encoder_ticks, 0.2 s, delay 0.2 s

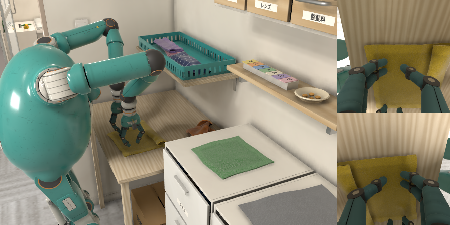R joints 105 31 -117 117 77 -48 -69, 310 -43 43, 2 2 -100, -100 1 -2, 28, tips 0 -23 145, 12 22 146, -12 22 147. L joints 106 40 -124 124 -109 44 109, 307 110 42, 2 -2 -100, 100 0 2, 27, tips 0 23 145, 12 -22 146, -12 -21 147. Torso joints 484. Base. Camera -68 -1414 868, 34 83 -43, 92 -39 -3
3239,2401,720,3384,2920,1506,1258,28,0,-23,145,12,22,146,-12,22,147,3249,2507,640,3461,803,2543,3293,27,0,23,145,12,-22,146,-12,-21,147,484,0,0,2048

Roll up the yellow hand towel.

3235,2416,733,3235,3056,1511,1042,28,0,-23,145,12,22,146,-12,22,146,3264,2506,644,3299,998,2515,3048,29,0,23,145,12,-22,146,-12,-22,146,485,0,0,2048
